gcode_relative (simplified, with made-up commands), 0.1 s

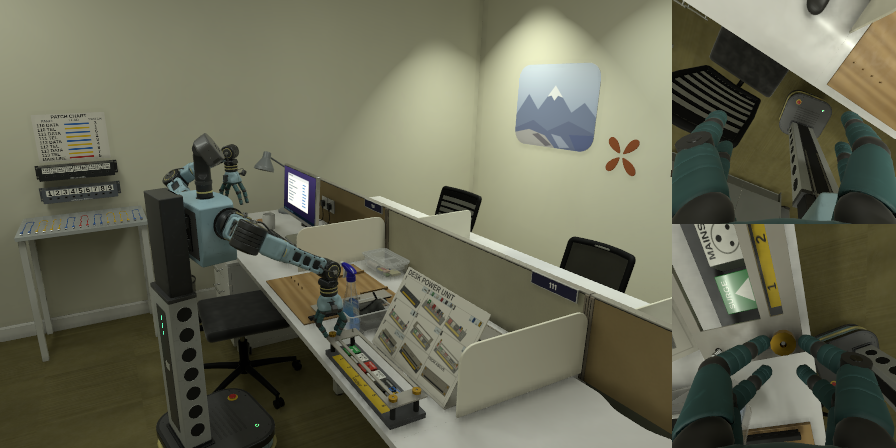R 245 -536 838, 0 -4 -100, -92 39 -2, 27, tips 18 -21 131, 19 22 131, -19 22 131, -19 -21 131. L 310 322 1126, 0 1 -100, 34 -94 -1, 112, tips 19 66 131, 19 -66 131, -19 -66 131, -19 66 131. Base. Camera -634 -1800 1672, 56 78 -28, 81 -59 -2

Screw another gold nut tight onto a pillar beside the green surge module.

T1 G91 G1 X0.3 Y-0.5 Z0.0 A0.0 B0.0 C-1.6 S8.6
T1 M100 (thumb) 0.0 2.7 0.0
T1 M100 (index) 0.0 -2.9 -0.2
T1 M100 (middle) 0.0 -1.9 0.0
T1 M100 (ring) 0.0 1.6 -0.2
